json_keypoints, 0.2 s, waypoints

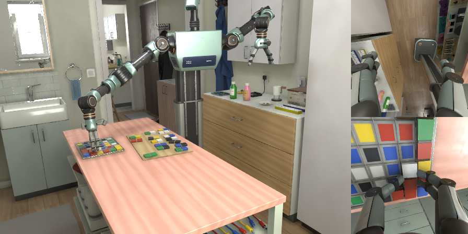R 411 -707 33, 20 3 -98, 97 15 20, 25, tips 0 -20 145, 12 22 146, -12 22 147. L 314 325 392, 0 0 -100, 0 -100 0, 126, tips 0 75 145, 12 -74 147, -12 -74 147. Base. Camera 1909 -719 564, -92 28 -26, 30 95 -4
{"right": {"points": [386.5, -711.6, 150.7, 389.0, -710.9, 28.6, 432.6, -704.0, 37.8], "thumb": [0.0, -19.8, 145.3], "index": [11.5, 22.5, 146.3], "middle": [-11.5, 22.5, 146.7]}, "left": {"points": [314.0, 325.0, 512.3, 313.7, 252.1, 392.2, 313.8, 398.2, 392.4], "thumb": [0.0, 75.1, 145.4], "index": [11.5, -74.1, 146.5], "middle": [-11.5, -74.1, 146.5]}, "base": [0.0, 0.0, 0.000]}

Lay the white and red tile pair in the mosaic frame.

{"right": {"points": [386.0, -711.3, 153.8, 386.8, -710.8, 31.4, 433.8, -703.4, 41.4], "thumb": [0.0, -22.3, 145.5], "index": [11.5, 24.7, 146.5], "middle": [-11.5, 24.6, 146.7]}, "left": {"points": [314.1, 324.9, 512.2, 313.9, 251.9, 392.2, 314.1, 398.0, 392.3]}, "base": [0.9, 0.3, 0.000]}
